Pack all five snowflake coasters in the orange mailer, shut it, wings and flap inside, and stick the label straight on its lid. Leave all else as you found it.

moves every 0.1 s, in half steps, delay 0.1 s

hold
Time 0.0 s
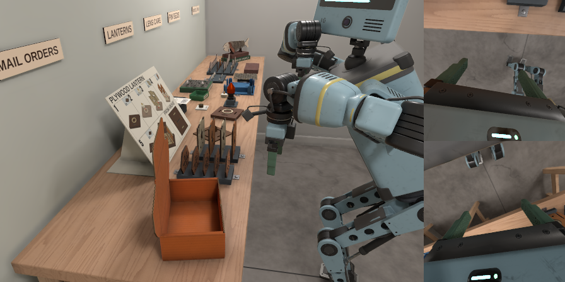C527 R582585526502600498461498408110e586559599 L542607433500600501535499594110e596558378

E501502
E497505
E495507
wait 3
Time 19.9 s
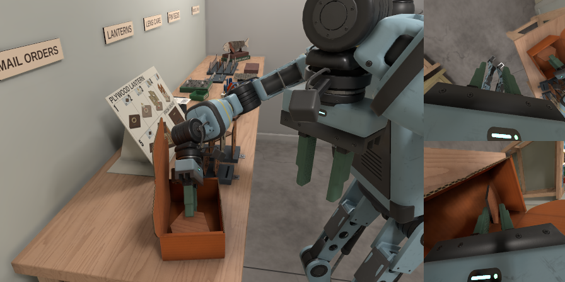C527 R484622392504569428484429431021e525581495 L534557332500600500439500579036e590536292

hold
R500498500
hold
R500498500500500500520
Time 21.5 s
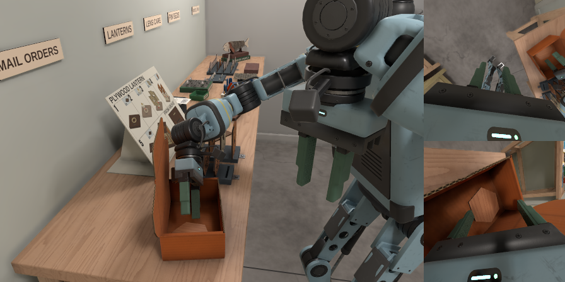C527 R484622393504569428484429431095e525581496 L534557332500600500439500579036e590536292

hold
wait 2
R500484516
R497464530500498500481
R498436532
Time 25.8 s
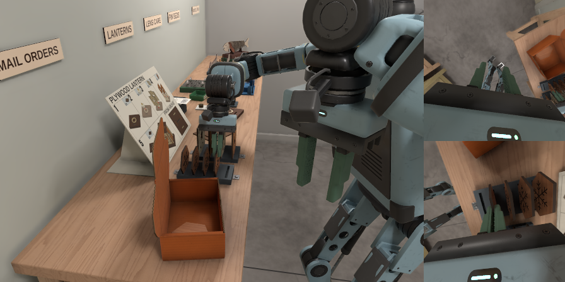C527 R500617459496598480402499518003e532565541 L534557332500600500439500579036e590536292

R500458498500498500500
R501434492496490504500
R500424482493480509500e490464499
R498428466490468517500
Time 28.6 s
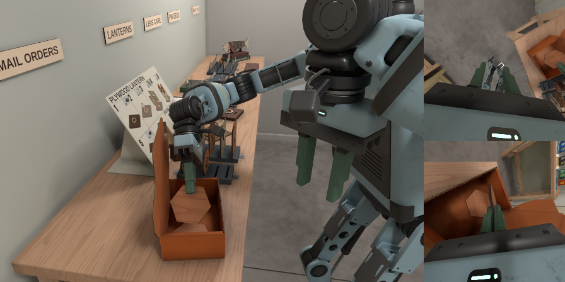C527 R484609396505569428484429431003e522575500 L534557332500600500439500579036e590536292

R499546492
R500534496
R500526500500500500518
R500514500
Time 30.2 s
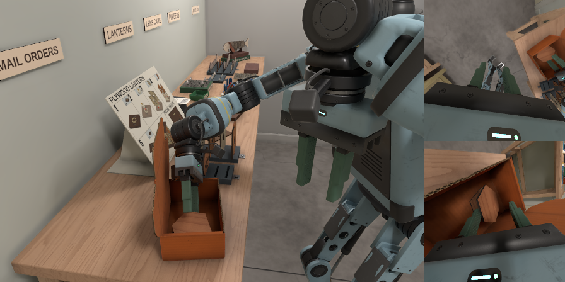C527 R484621394505569428484429431061e524580497 L534557332500600500439500579036e590536292

R500500500
hold
R500500500500500500515
R500500500
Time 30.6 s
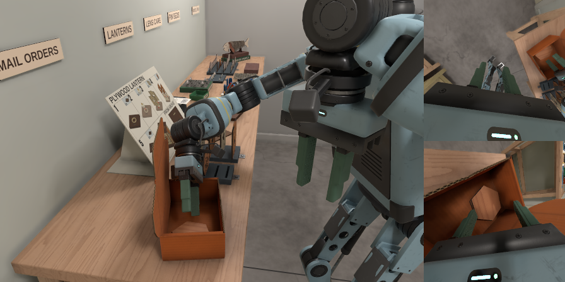C527 R484621394505569428484429431079e524580497 L534557332500600500439500579036e590536292

hold
hold
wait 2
R500484516
R498464532500500500481
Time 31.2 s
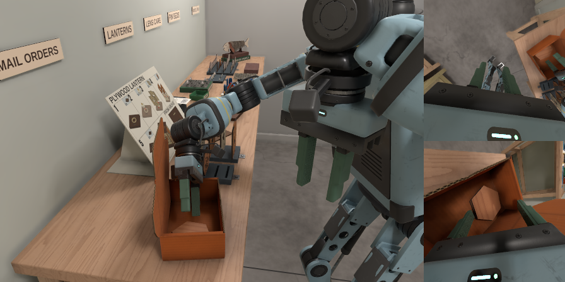C527 R484621394505569428484430431094e524580497 L534557332500600500439500579036e590536292

R496434533
R499414528502502498468
R505408542505514493500
R509414563510530485488
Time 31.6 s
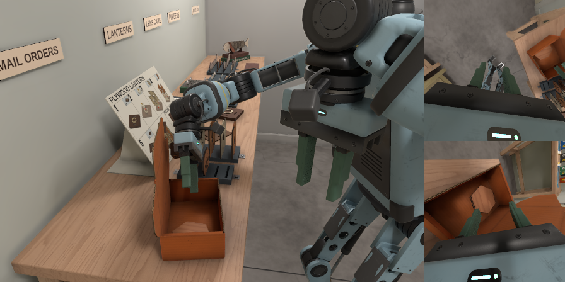C527 R483605401504570429481430431056e522574504 L534557332500600500439500579036e590536292

R511440581516542478500
R514466589517550474493e506456576
R514480591519554472500
R514482591519554472494
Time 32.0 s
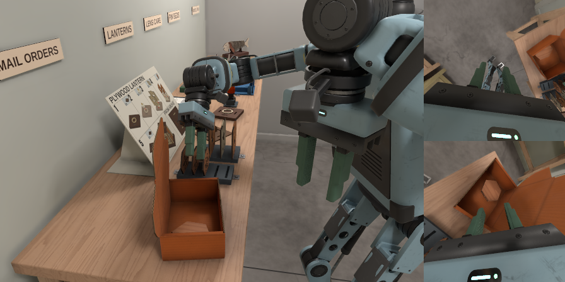C527 R486593419493577437448443436042e522564520 L534557332500600500439500579036e590536292

R516488591519554472500
R516490589519554472494
R513498583519554472500
R511510577519554472496
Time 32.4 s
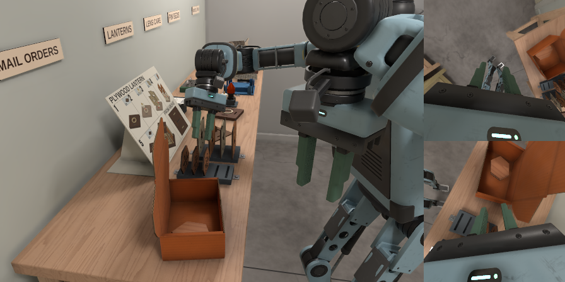C527 R489590438487587452417464458030e526558533 L534557332500600500439500579036e590536292

R508526572519554472500
R507536564519554474497
R506550554517552474500
R503556546517548476500
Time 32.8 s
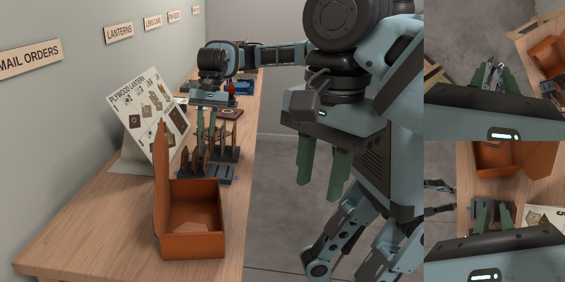C527 R491596453489595469401487493023e529556539 L534557332500600500439500579036e590536292

R502548534514538480500
R502534522509526487500
R501516510505514493500
hold
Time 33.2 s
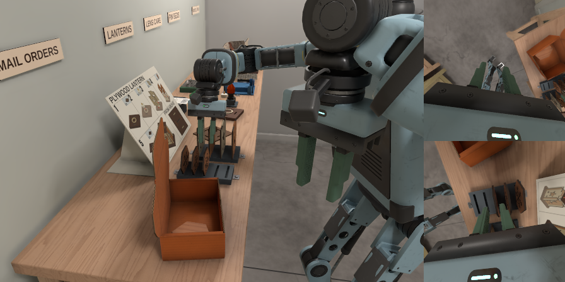C527 R492605460495598479402499518023e530558539 L533557332500600500439500579036e590536292

R500500500
hold
R500504500500500500497
R498516500
R498530500498498500500
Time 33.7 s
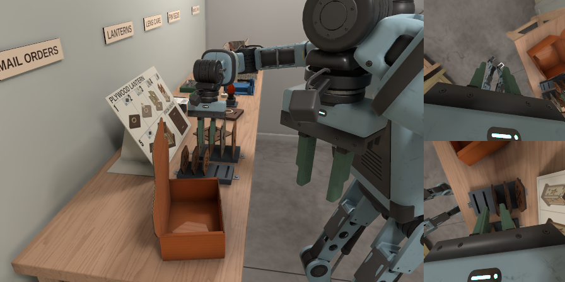C527 R492606460496598480402499519020e529558539 L534557332500600500439500579036e590536292

R500538500
R500540500
R498536498
R498528498500500502479
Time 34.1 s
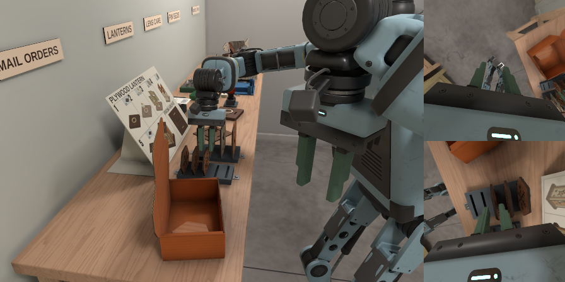C527 R492613460496598479402499518020e530562539 L534557332500600500439500579036e590536292

R500516500
hold
hold
hold
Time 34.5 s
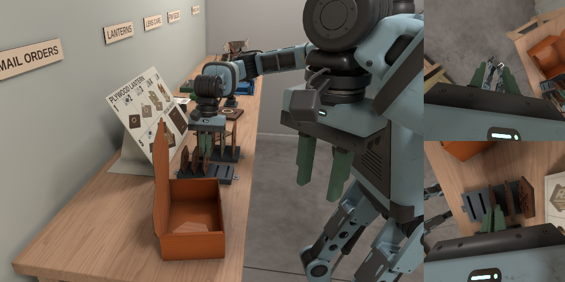C527 R492617460495598480402498518003e531563539 L534557332500600500439500579036e590536292

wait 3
R500498500
R500480500
R500456500498498500500
R499434494496490504500
R500424484493480509500e492466501
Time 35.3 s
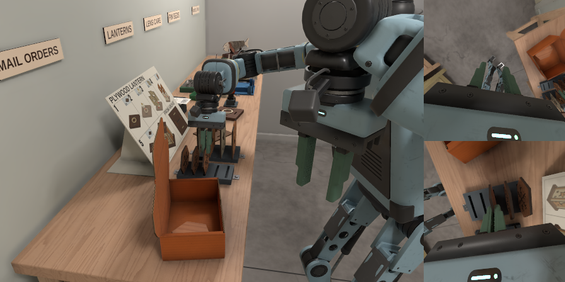C527 R492613460495598479401499517003e530562539 L533557332500600500439500579036e590536292

R499428470490468515500e492470499
R498438460486456522500e494482499
R496452450483450524500e493492493
R494464444483452524500
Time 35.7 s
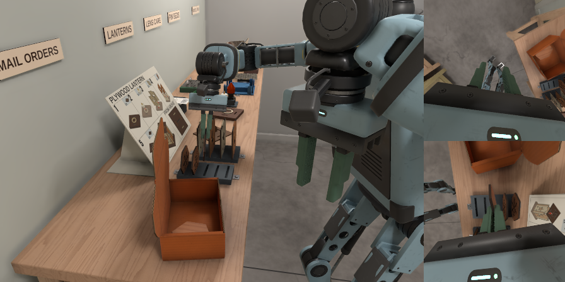C527 R491597454490595470401488494003e529556539 L534557332500600500439500579036e590537292

R493476436483452524500
R492490430483452524500
R489500423483450524500
R487506419483450526500
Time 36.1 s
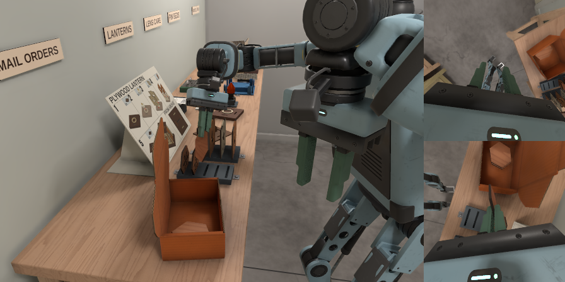C527 R490592441487588455413468462003e527557535 L534557332500600500439500579036e590537292

R487514415483452526500
R486518413483452524500
R488520413483452524500
R488520415483452524500
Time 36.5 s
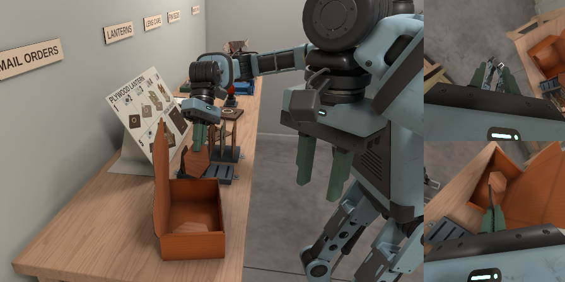C527 R487595422492580440440448439003e523563524 L534557332500600500439500579036e590537292

R489520417483454524500
R489518423484456522500
R493514440488466517500
R496510460491478513500
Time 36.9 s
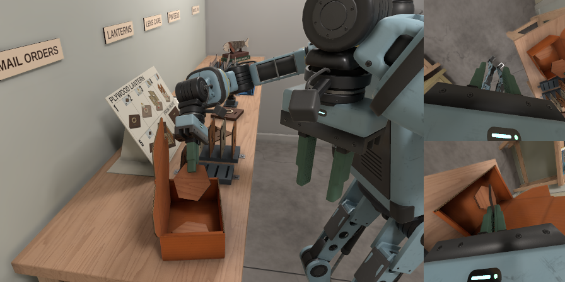C527 R484599404502571430473433431003e521569509 L534557332500600500439500579036e590537292

R498504480495488507500
hold
hold
hold
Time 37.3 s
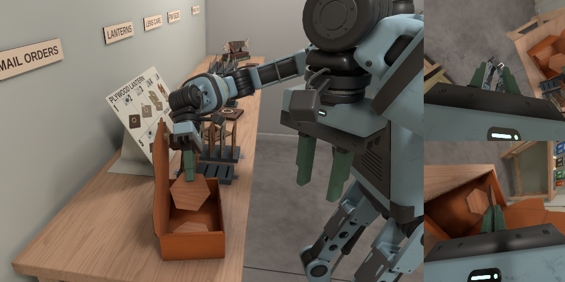C527 R484600399506569428485429431003e521571503 L534557332500600500439500579036e590537292

R500520496500502500500
R501538492
R500554486502502500500
R498558484502504500500
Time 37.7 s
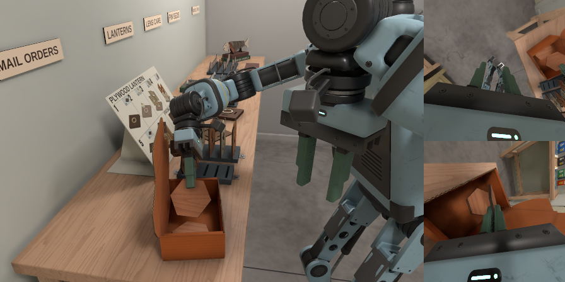C527 R484606397505569428485429431003e521573502 L534557332500600500439500579036e590537292

R501556488
R499544494500502502500
R500534498
R500526498500500500518
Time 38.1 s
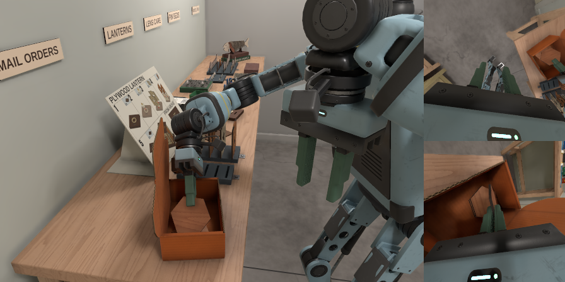C527 R484617395504570428484430431003e523578499 L534557332500600500439500579036e590537292

R500514500
R500504500
hold
R500500500500500500520
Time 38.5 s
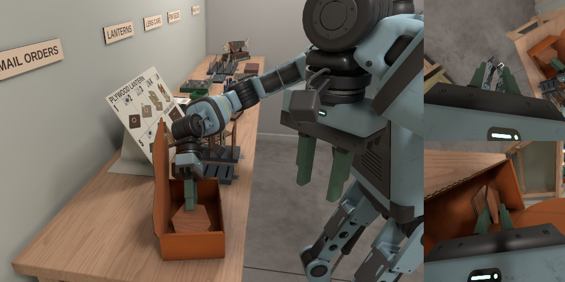C527 R484620395504570428484430431021e524579499 L534557332500600500439500579036e590537292

hold
hold
hold
R500498500500500500520
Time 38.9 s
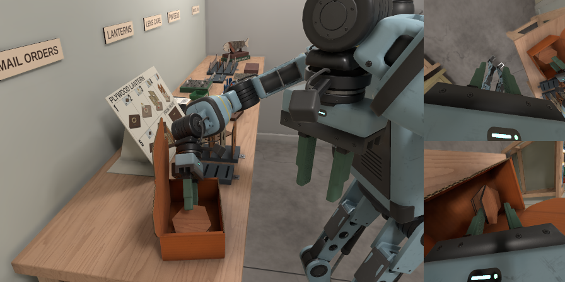C527 R484620395504570428484430431041e524579499 L534557332500600500439500579036e590537292

hold
hold
R500500502
R500500502500500500518
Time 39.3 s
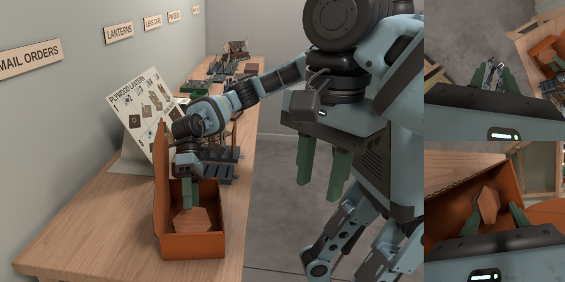C527 R484620395504570428484430431061e524579499 L534557332500600500439500579036e590537292

hold
hold
hold
R500500500500500500515
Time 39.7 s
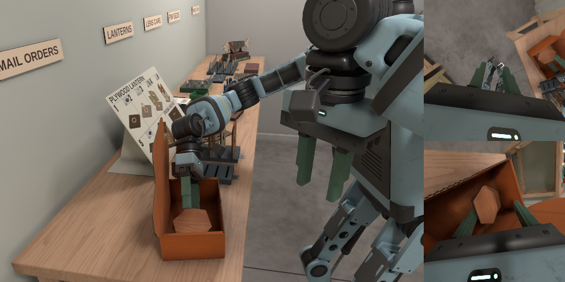C527 R484620395504570428484430431080e524579499 L534557332500600500439500579036e590537292

hold
hold
hold
hold
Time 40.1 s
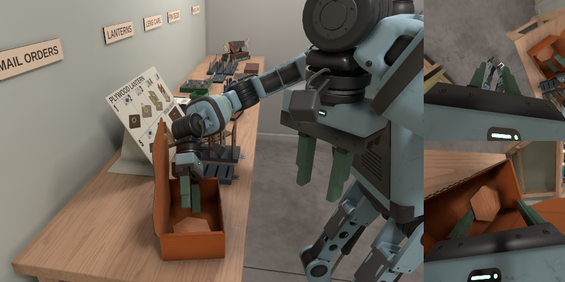C527 R484620395504570428484430431095e524579499 L534557332500600500439500579036e590537292

hold
R500484516
R497464530500500500481
R498434532
R501416528502502498470
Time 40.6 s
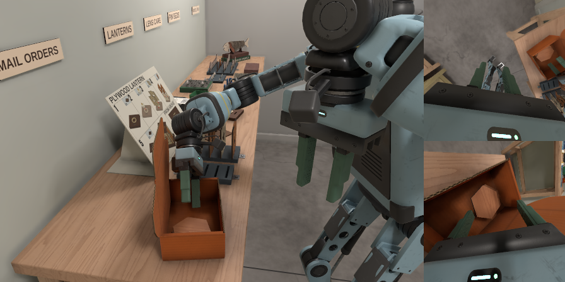C527 R483616399504570428484430431086e523578502 L534557332500600500439500579036e590537292

R501408544505514493500
R499416564510530485488
R501442582514542478500
R502468590517550474493e508456574
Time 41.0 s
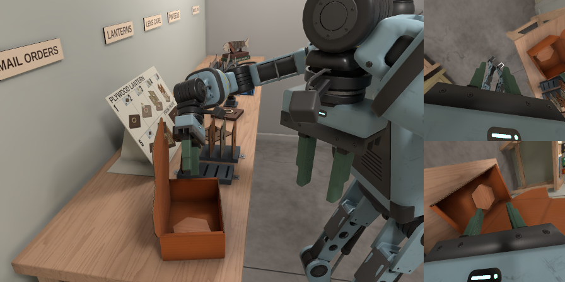C527 R483597408500572431472433431049e521568513 L534557332500600500439500579036e590537292

R502484594519552472500
R502484594519554472494
R502490592519554472500
R502492590517554472494
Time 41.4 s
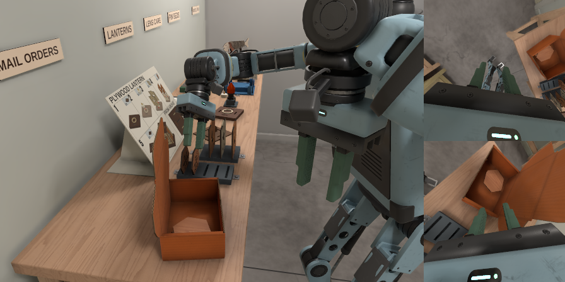C527 R484591429489581443435451442036e524560528 L534557332500600500439500579036e590537292

R502500586517554472500
R501510578519554472496
R498526569519554472500
R497540561519554474497
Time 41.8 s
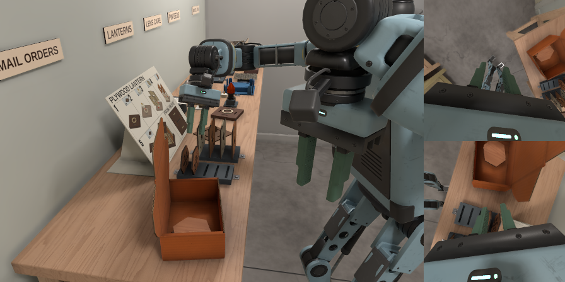C527 R485591448487590459408473470026e527555537 L534557332500600500439500579036e590537292

R496552551519552474500
R494556541515548476500
R495550529512538481500
R496534519509526487500
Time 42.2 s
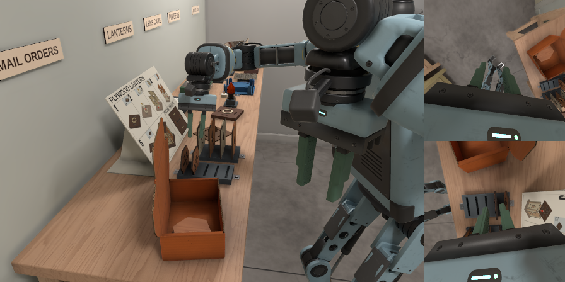C527 R484601459492596475400493506023e528556538 L534557332500600500439500579036e590537292

R499516508505512493500
hold
R500500500
hold
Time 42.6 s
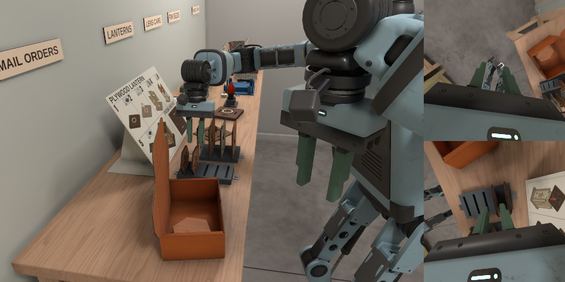C527 R483606462496598480402499518023e528557537 L534557332500600500439500579036e590536292

R498502500500500500497
R498514500
R500530500
R500538500500500502500
R498538500
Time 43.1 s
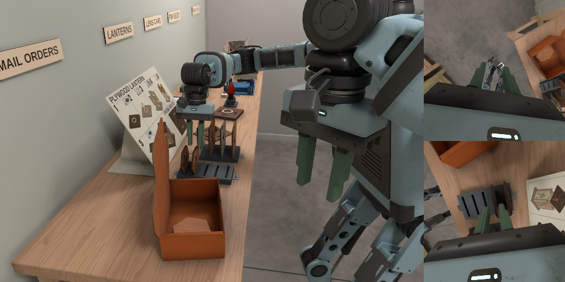C527 R483609462496598480402499518020e528559537 L534557332500600500439500579036e590536292

R500534500
R500528500500500500479
R500516500
hold
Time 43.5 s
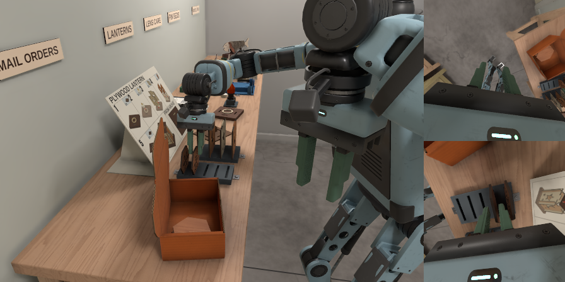C527 R483617462495598480402498518013e529562537 L534557332500600500439500579036e590537292

hold
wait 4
R500498500
R500478500
R500454500500498502500
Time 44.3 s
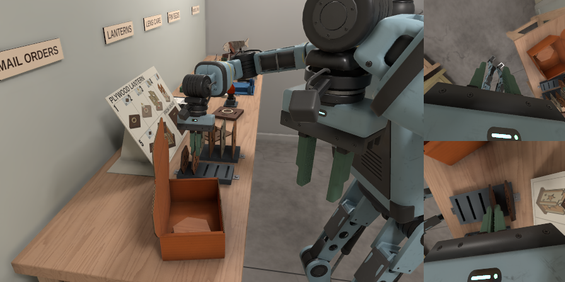C527 R483617462495598480402498518003e529562537 L534557332500600500439500579036e590537292

R501434494497492506500
R502426484493480509500e497466506
R503428473490466515500
R502438464486456522500
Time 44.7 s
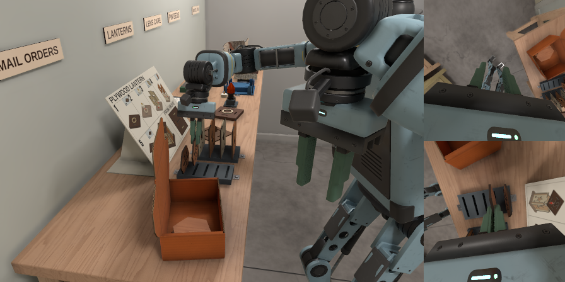C527 R483602460492597476401493507003e528555538 L534557332500600500439500579036e590536292

R503454455485452524500
R502462447483450524500
R501476439482452522500
R500488432483452524500
